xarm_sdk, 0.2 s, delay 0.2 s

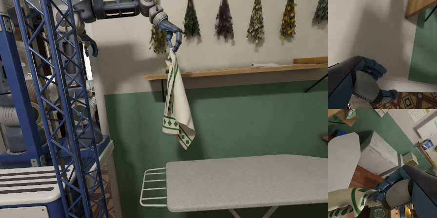R 214 -567 1532, -1 0 -100, -42 -91 0, 0, tips 12 26 103, 17 36 103, 4 35 104, -11 39 102. L 543 -89 1563, 12 14 -98, -85 53 -3, 41, tips 13 -14 105, 18 -67 105, 3 -68 105, -10 -69 102. Camera -562 -507 1470, 97 1 -24, -1 -100 -7
right.set_servo_cartesian([214.5, -567.2, 1532.3, 179.7, 0.2, -24.6])
right.set_gripper_position(0)
right.move_thumb(12.3, 26.5, 103.4)
right.move_index(17.5, 36.0, 103.3)
right.move_middle(3.7, 35.0, 103.6)
right.move_ring(-10.9, 38.5, 102.3)
left.set_servo_cartesian([543.3, -89.3, 1563.0, -178.5, 10.4, -121.9])
left.set_gripper_position(434)
left.move_thumb(12.6, -14.0, 104.5)
left.move_index(17.6, -67.2, 105.4)
left.move_middle(3.5, -68.4, 105.3)
left.move_ring(-10.4, -69.1, 102.3)

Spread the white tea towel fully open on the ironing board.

right.set_servo_cartesian([238.6, -559.9, 1518.1, 179.9, -0.2, -37.4])
right.move_thumb(18.0, 61.1, 84.4)
right.move_index(13.9, 16.7, 91.3)
right.move_middle(4.9, 26.5, 98.2)
right.move_ring(-10.9, 39.0, 102.2)
left.set_servo_cartesian([554.4, -121.5, 1505.0, -179.9, 15.3, -138.8])
left.set_gripper_position(483)
left.move_thumb(12.1, -10.0, 104.6)
left.move_index(17.6, -69.0, 105.5)
left.move_middle(3.5, -68.8, 105.4)
left.move_ring(-10.5, -69.5, 102.3)
